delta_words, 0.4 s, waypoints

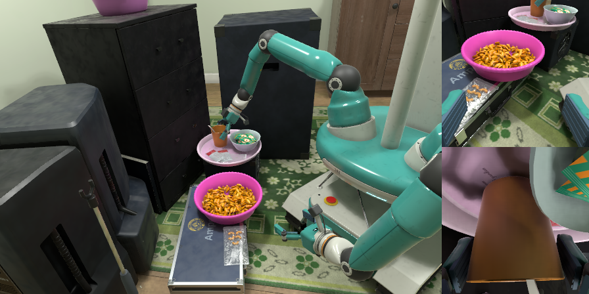R -72 687 1231, -61 77 -21, 32 0 -95, 83. L 150 652 608, -46 25 85, 88 0 48, 96. Camera 955, -5 53 85, 100 9 0

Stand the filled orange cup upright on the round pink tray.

R up 2 tipaway 0 open 13 L up 1 tipaway 0
